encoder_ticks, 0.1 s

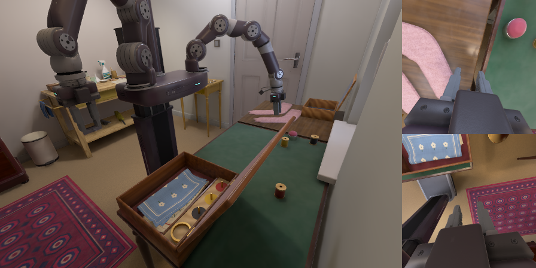R joints 74 -17 54 106 0 37 -74, 127 -437 1056, 0 0 -100, 0 -100 0, 34. L joints 39 50 39 62 17 21 -53, 438 471 843, 18 0 -98, 1 -100 0, 34. Torso joints 792. Base. Camera 710 -621 1269, -56 69 -47, 80 60 -6
2891,1852,2665,3257,2043,2468,1211,34,2489,2616,2492,2759,2236,2291,1440,34,792,0,0,2048

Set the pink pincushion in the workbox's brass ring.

2889,1854,2665,3255,2042,2469,1213,34,2487,2617,2491,2759,2233,2291,1445,34,792,33,-31,2048
